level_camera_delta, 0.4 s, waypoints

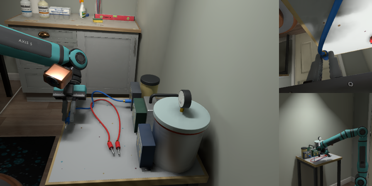R -215 458 586, 7 68 -73, 99 0 10, 15. Camera 517, 5 49 87, 100 -9 0

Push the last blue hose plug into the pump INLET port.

R551474510500441500486
